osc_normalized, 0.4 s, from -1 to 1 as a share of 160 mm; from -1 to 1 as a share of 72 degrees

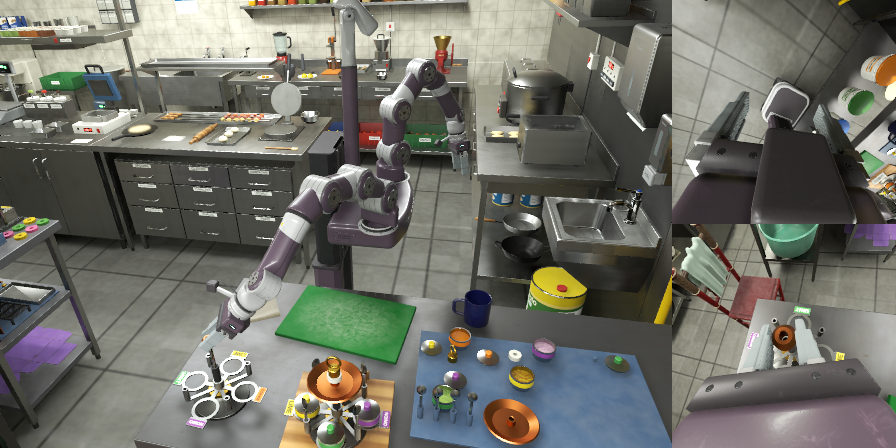R -289 -728 211, -69 -24 -68, -32 95 -1, 32. L 316 387 234, 19 -10 -98, 32 -93 16, 94. Base. Camera 275 -1512 1041, -23 84 -50, 97 23 -5

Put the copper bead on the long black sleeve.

[-0.003, -0.001, -0.093, 0.000, 0.000, 0.000, 1.00, 0.000, 0.000, 0.000, 0.000, 0.000, 0.000, -1.00, 0.000, 0.000, 0.000]
